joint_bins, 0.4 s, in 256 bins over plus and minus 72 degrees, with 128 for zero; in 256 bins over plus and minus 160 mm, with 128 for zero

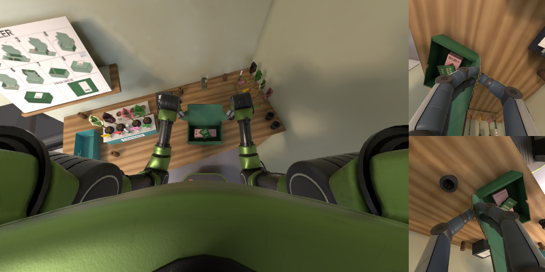R joints -9 1 114 -13 -78 -144, 518 -152 185, 4 19 -98, -91 42 4, 2, tips 0 -11 145, 12 5 146, -12 11 147. L joints -11 0 114 -14 -78 -142, 515 139 183, 4 -18 -98, 91 42 -4, 0, tips 0 8 144, 12 -4 145, -12 -9 146. Torso joints 710. Base. Head 0 69. Camera 90 0 910, 36 0 -93, 0 -100 0

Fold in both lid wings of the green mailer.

124 128 129 117 115 155 0 128 136 123 128 122 125 128 121 124 124 128 129 117 115 156 0 128 128 128 128 128 128 128 128 128 128 128 128 128 128 128
